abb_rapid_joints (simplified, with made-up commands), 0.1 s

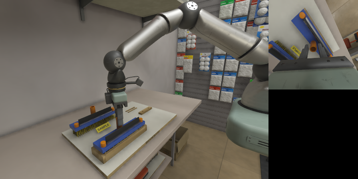R joints -18 52 43 86 -40 58 -168, 464 415 106, 0 0 -100, -86 51 0, 33. Torso joints 472. Camera 113 712 358, 64 -72 -28, -75 -66 -4
MoveAbsJ [-17.5,52.5,43.1,85.6,-40.0,58.1,-168.4], v10, fine, tool0;
g_MoveTo 33.3;
Set_torso [472.0];

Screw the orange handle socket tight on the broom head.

MoveAbsJ [-17.5,52.4,43.1,85.6,-40.0,58.1,-168.6], v10, fine, tool0;
